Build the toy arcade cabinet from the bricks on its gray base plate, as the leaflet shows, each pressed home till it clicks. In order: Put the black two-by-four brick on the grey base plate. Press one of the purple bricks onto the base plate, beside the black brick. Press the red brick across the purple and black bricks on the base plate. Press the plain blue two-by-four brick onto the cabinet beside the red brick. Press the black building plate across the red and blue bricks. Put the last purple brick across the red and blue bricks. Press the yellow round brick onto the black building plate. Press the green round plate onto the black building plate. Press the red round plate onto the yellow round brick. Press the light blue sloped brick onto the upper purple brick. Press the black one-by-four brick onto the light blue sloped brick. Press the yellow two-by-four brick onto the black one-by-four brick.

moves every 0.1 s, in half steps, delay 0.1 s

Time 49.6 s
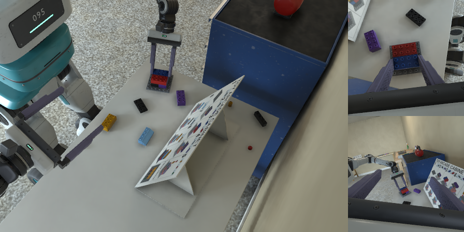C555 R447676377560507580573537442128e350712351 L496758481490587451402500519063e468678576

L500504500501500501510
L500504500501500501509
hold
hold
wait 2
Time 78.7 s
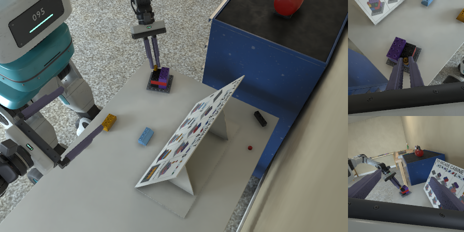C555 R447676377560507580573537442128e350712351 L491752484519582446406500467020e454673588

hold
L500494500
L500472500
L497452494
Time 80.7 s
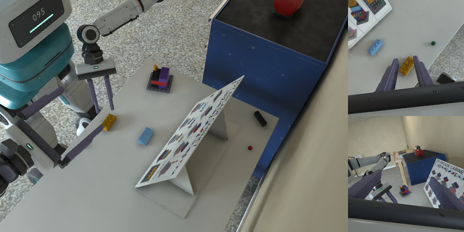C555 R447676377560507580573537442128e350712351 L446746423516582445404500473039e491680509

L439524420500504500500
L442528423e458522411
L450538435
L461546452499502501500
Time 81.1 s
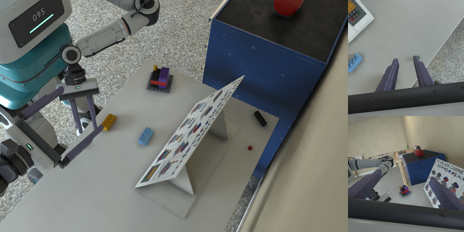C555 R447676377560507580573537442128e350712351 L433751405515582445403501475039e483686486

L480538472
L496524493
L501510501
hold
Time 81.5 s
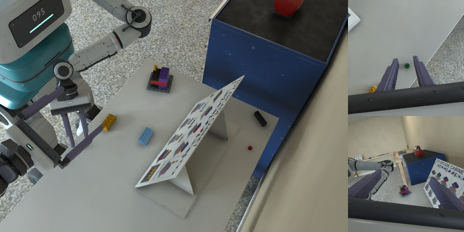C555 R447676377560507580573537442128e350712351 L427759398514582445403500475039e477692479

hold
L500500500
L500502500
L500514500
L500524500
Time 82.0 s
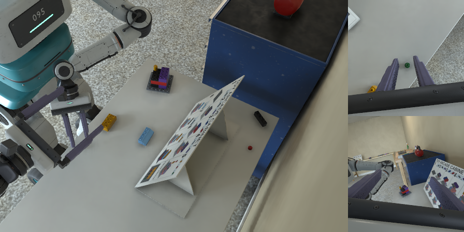C555 R447676377560507580573537442128e350712351 L427760398514582444403500475039e477692480

L499524501
L499518501
L500510500
L500506500
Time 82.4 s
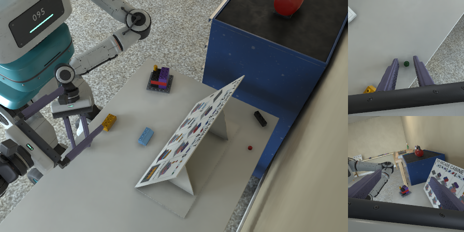C555 R447676377560507580573537442128e350712351 L427764398514582444403500475039e477695480

hold
hold
L500500500500500500461
hold
hold
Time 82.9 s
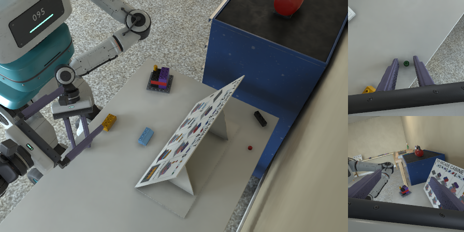C555 R447676377560507580573537442128e350712351 L427765398514582444403500475039e476695480

hold
hold
hold
L500498500
L500492500
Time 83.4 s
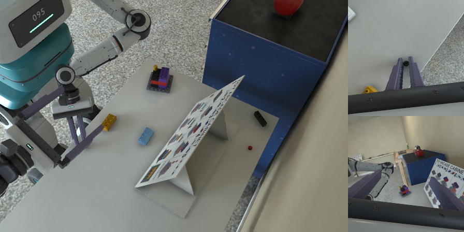C555 R447676377560507580573537442128e350712351 L427765398514582444403500475015e476695480

L500482500
L500468500e506476495
L500460500
L500472500
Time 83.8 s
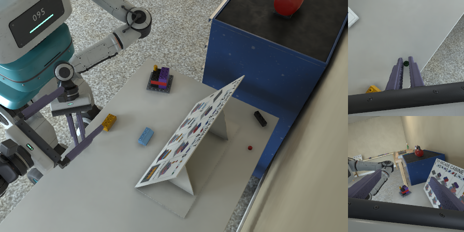C555 R447676377560507580573537442128e350712351 L427760398514582444403500475015e477693480

hold
hold
hold
L511482512500492500500
L525464526500482500500
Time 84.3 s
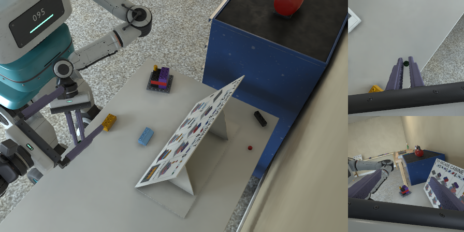C555 R447676377560507580573537442128e350712351 L427758398514582444403500475015e478690480

L538462538500474500500
L545470545500468500500
L548476551501466499500
L549480553501466499500e513490520
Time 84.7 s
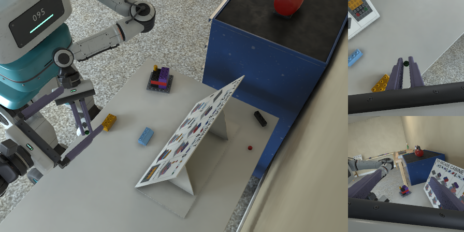C555 R447676377560507580573537442128e350712351 L435750406523582448409499458015e481688484

L549484553501464499500
L549486553501464499500
L548488554500466500500e513490523
L548490554500466500500e514468517
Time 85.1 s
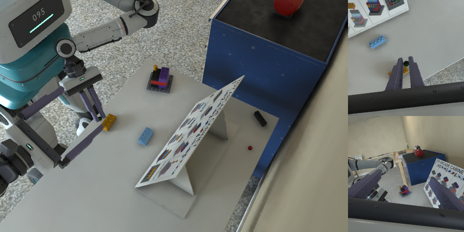C555 R447676377560507580573537442128e350712351 L446746418537582456424500436015e483688489

L548490554501464499500e511454509
L546490553501464499500e511460512
L548492554500466500500e511462520
L546494555500466500500e511452520
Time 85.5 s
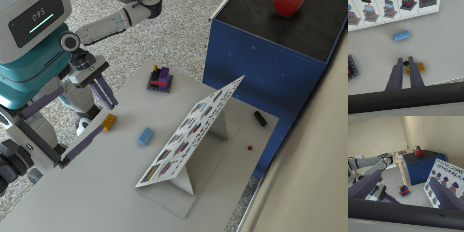C555 R447676377560507580573537442128e350712351 L456744430547582467443500418015e487680493

L546494555503466500500e509452519
L545496554503464500500e511472523
L545496554500464500500e508470526
L546494555500466500500e506468530
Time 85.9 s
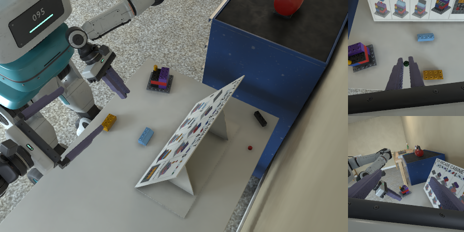C555 R447676377560507580573537442128e350712351 L466743442554582481467500406015e489671498

L543496555500466500500
L543498555500466500500
L543500555501466499500e508496541
L543502555501464499500e503476530
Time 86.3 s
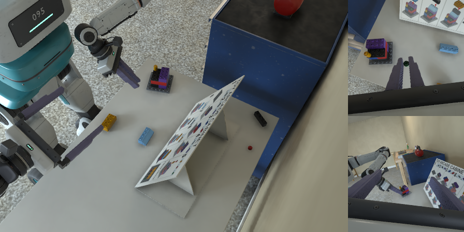C555 R447676377560507580573537442128e350711351 L476742455557582496493499400015e491667507

L543502555501464499500e503476533
L542504554500466500500
L539514551500468500500
L534518542500474500500
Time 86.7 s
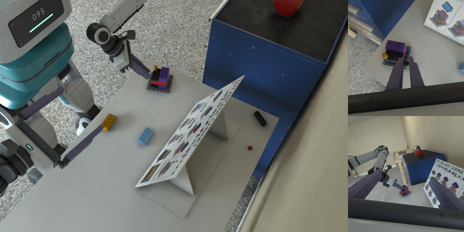C555 R447676377560507580573537442128e350712351 L486742467556582511520500402015e492664516

L519520523500484500500
L504520507
L500516500
L500512500
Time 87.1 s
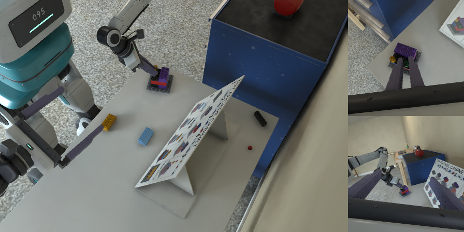C555 R447676377560507580573537442128e350712351 L490747473554582519533500406015e492667520

L500510500
L499506499
L499504499
L500504500
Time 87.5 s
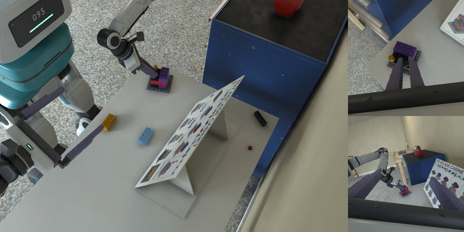C555 R447676377560507580573537442128e350711351 L490749473554582518533500405015e492669520

hold
hold
hold
L501504499
L500508497501498501500
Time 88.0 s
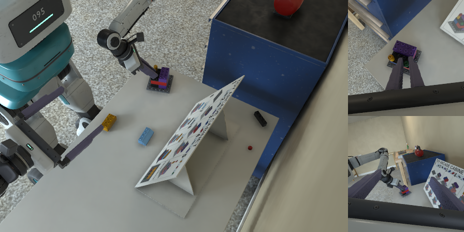C555 R447676377560507580573537442128e350711351 L490749473554582518533500405015e492669520

L499508499
L499508499
L500510500
L500510500
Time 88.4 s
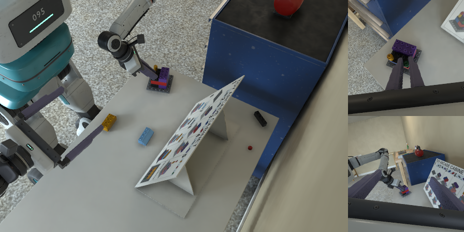C555 R447676377560507580573537442128e350712351 L490751472554582519533501406015e492670519

L500510500
L500514500
hold
hold
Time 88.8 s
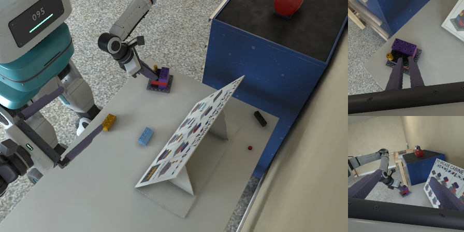C555 R447675377560507580573537442128e350711351 L490753472554582520534500406015e492671518

L499506499
L499504499
L499502499
hold
L500502500
hold
L500502500499500501510
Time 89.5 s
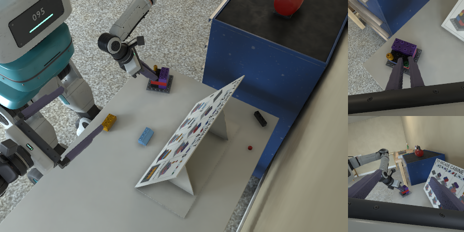C555 R447676377560507580573537442128e350712351 L490753472554582520534500406015e492671518

L500502500499500501506
hold
hold
hold
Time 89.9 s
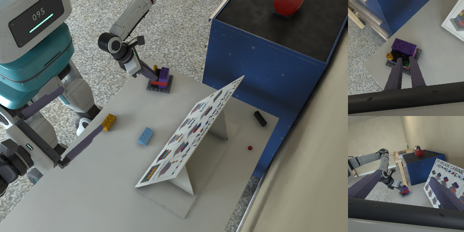C555 R447676377560507580573537442128e350712351 L490753472554582519534500406021e492671519

hold
L500498500
Re501500499 L500482500e500484497
L500464500500502500500
L510446505500512500500
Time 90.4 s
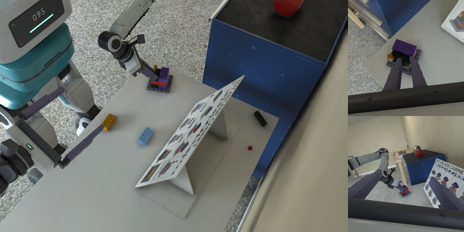C555 R447676377560507580573537442128e350712351 L490750472554582519533500406021e492670519

L519436512500524500500
L523444516500530500500
L525460518501532499500
L528470518501534499500
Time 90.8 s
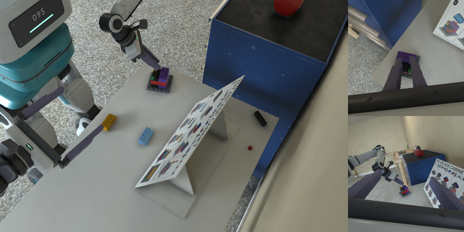C555 R447675377560507580573537442128e350712351 L494738475556582509515500401021e491662530

L528476518500534500519
L529480514500534500500
L532484511500534500500e464498585
L534486512500534500500
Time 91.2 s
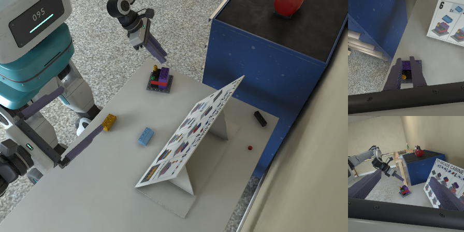C555 R447676377560507580573537442128e350712351 L501733478556582494489500401021e486660550

L529486517500534500500
L523488522500534500500
L518492522500536500500
L515494522500536497500
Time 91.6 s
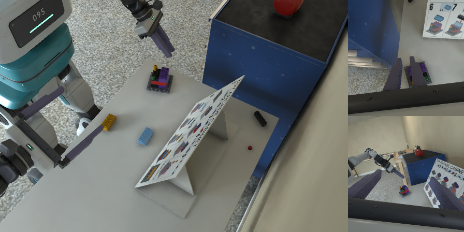C555 R447676377560507580573537442128e350712351 L506730482553582479463500407021e475663569

L515496522500534497500
L515500519500530500500
L516502515500526500500
L514510512500520500500
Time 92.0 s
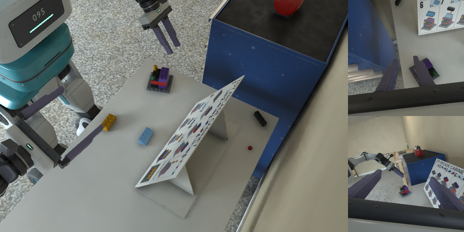C555 R447676377560507580573537442128e350712351 L510729487546582467442500419040e463669582

L510516507500514500500
L504510504500508500500
hold
L500500500
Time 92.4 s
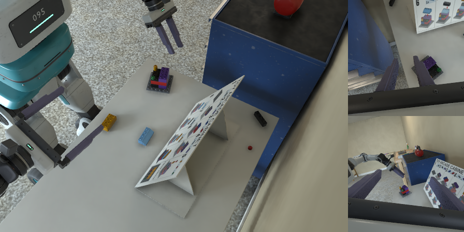C555 R447676377560507580573537442128e350712351 L511731488543582462434500424040e458672585

hold
B501500499
B509500494
B523500484
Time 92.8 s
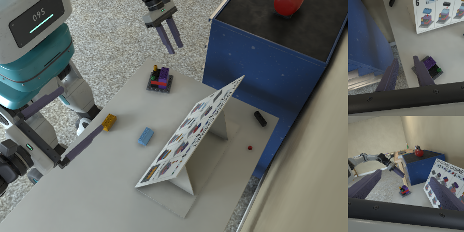C555 R447675376560507579572536442128e350712351 L512731488543582462434500425040e459672585

B538499473
L503504494 B549498465
R500502497 B554498462
B551499464
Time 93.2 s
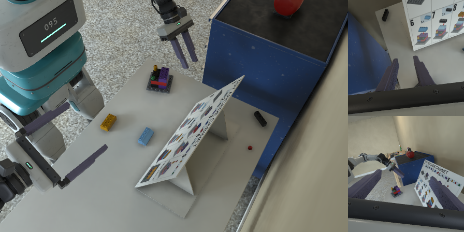C555 R453676360567507574567537435128e353712345 L527732465540582458428500431040e479672570

B543499469
B531499478
B515499489
R500498503 L498498504
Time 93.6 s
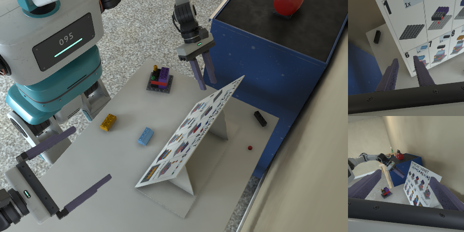C555 R458676344573507568561537430128e357712337 L540732443536582456422500437040e504671548

hold
hold
hold
hold
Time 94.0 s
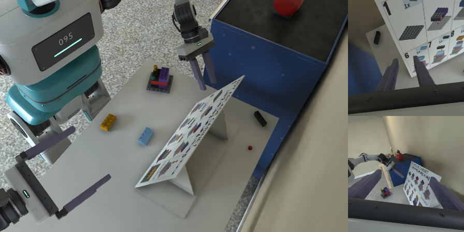C555 R457676345573507568561537430128e357712336 L540732443536582455422500437040e505672548

hold
L513488520500502500500
L531478539500504500500
L558480542499512499500
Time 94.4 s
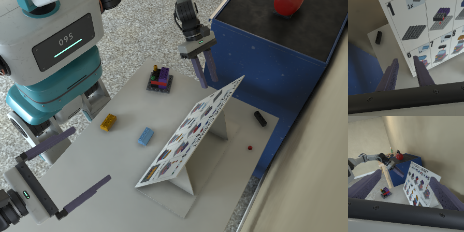C555 R457676344573507568561537430128e357712336 L542730446536582455422500438040e503672549

L582490530499520499500
L595508505499528499500
L593522479499532499500
L586532461500534500500
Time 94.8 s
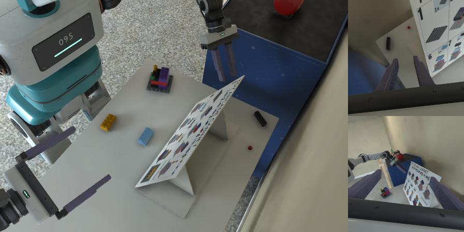C555 R457676345573507568561537430128e357712336 L560729450528581449412499452040e501673551

L580538448501534499500
L571542439500534497500e568474403
L566546433500534497500e565490393
L559544426500532497500e559506379
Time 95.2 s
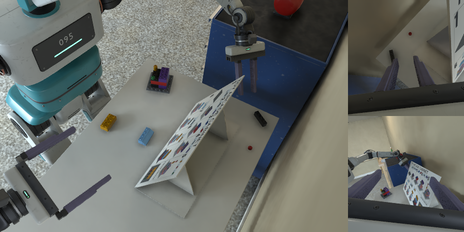C555 R457676345573507568561537430128e357712336 L575737440515581443404499473040e516667533

L545550420501532499500e548526373
L533546415503530497500
L517546413501526499500
L496544411501524499500
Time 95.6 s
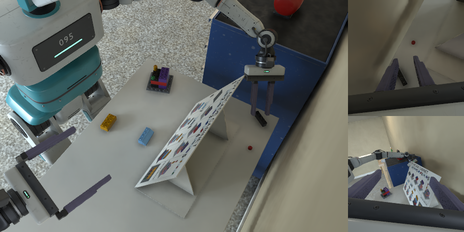C555 R457676344573507568561537430128e357712336 L587748421500581442400500499040e527672506

L476544410501520499500
L463536419501514499500
L458530435
L472522461501502499500
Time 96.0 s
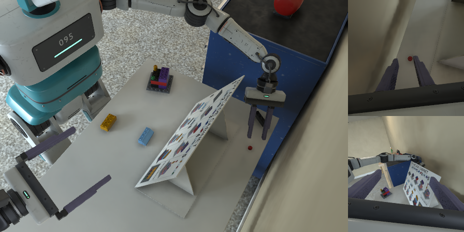C555 R457676344573507568561537430128e357712336 L581756402492582443401500513040e527681483

L489518488
L499512499
hold
L500500500
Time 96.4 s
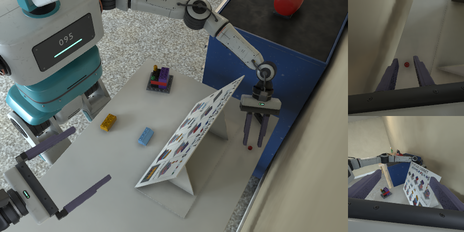C555 R457676345573507568561537430128e357712336 L578760399492582444401500514040e526682481

hold
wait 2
L500514500
L501526499
L500526497
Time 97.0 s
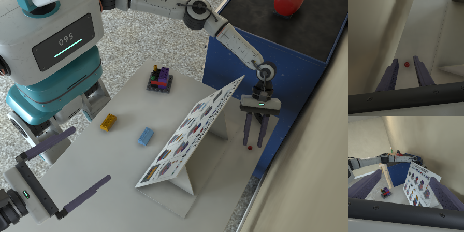C555 R457676345573507568561537430128e357712336 L579761399492582444401500513040e526683480

L500518497
L500510500
L500504500
hold
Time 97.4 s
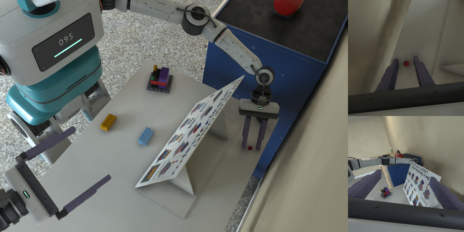C555 R457676344573507568561537430128e357712336 L578765399492582444401500514040e525686478

L500502500500500500460
hold
L500500500
hold
hold
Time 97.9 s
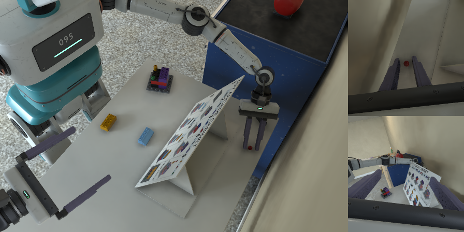C555 R457676344573507568561537430128e357712336 L578765399492582443401500514021e525686478

hold
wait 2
L500496500
L500488500
L501476501
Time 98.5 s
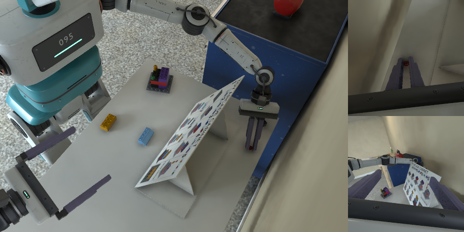C555 R457676344573507568561537430128e357712336 L578765399492582443401500514015e525686478

L501462501
L500464500
L499480499
L497496500499500501500
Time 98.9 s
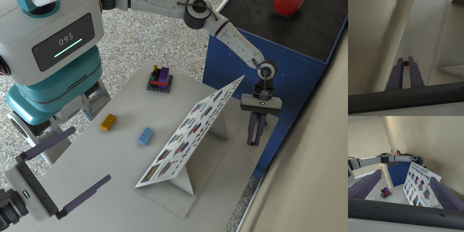C555 R457676345573507568561537430128e357712336 L579758399492582444401500513015e526682481

hold
hold
L521494511497494500500
L540488528492486500500
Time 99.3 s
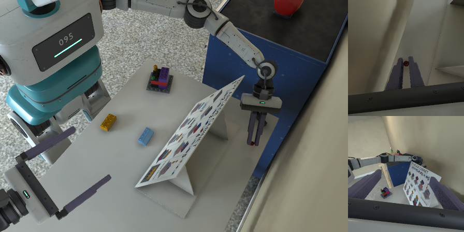C555 R457676344573507568561537430128e357712336 L579757399492582443401500513015e527681481

L540492558486478500500
L527496584483474499500
L501490595484474501500e491478643
L478482594490474501500e478468641
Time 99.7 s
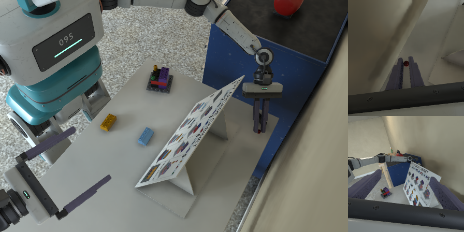C555 R457676345573507568561537430128e357712336 L586756414504575434400501495015e527681497

L461476591493474501500e466462633
L450470587496476501500
L439464581501480501500
L432460574506480503500
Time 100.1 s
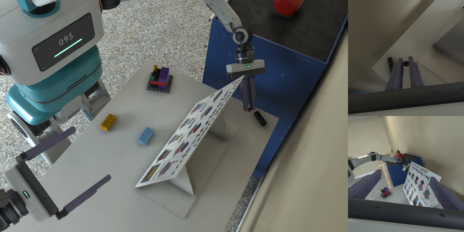C555 R457676345573507568561537430128e357712336 L577750434517572433403500475015e520673527

L426456564507480504500
L422454557508482506500
L419454548511484506500
L417454540514484506500
